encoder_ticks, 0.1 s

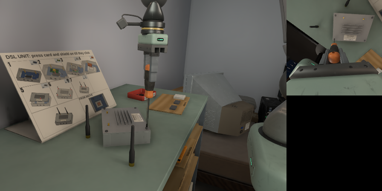R joints 20 12 41 112 -9 60 -20, 445 125 219, 0 0 -100, 72 -70 0, 31. Torso joints 476. Base. Camera 228 651 322, 39 -88 -28, -91 -42 4
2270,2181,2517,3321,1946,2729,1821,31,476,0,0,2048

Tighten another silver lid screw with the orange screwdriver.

2244,2180,2488,3322,1953,2725,2144,22,475,0,0,2048
